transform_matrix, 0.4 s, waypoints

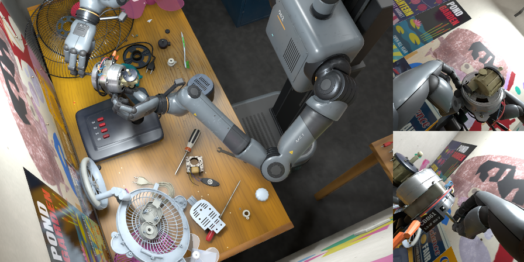R 766 -63 400, 36 37 -86, 46 73 50, 2, tips 17 38 123, 24 57 125, 6 55 124, -14 43 56. L 696 21 369, 71 -65 28, -59 -76 -26, 0, tips 18 -37 107, 25 -55 109, 6 -44 75, -13 -41 67. Base. Camera 675 587 1384, -16 -35 -93, -94 33 4
right matrix: -0.813 0.459 0.358 0.766 0.574 0.732 0.367 -0.063 -0.094 0.504 -0.859 0.400; gripper: 0.002; thumb: 0.017 0.038 0.123; index: 0.024 0.057 0.125; middle: 0.006 0.055 0.124; ring: -0.014 0.043 0.056
left matrix: -0.384 -0.594 0.707 0.696 -0.016 -0.762 -0.648 0.021 0.923 -0.260 0.283 0.369; gripper: 0.000; thumb: 0.018 -0.037 0.107; index: 0.025 -0.055 0.109; middle: 0.006 -0.044 0.075; ring: -0.013 -0.041 0.067
base: 0.000 0.000 0.000

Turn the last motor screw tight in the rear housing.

right matrix: -0.815 0.449 0.366 0.766 0.569 0.737 0.365 -0.061 -0.106 0.506 -0.856 0.400; gripper: 0.000; thumb: 0.020 0.054 0.117; index: 0.023 0.044 0.120; middle: 0.006 0.050 0.122; ring: -0.013 0.043 0.056
left matrix: -0.480 -0.573 0.665 0.700 -0.175 -0.680 -0.712 0.020 0.860 -0.458 0.226 0.371; thumb: 0.019 -0.048 0.101; index: 0.024 -0.040 0.101; middle: 0.006 -0.044 0.071; ring: -0.013 -0.041 0.063
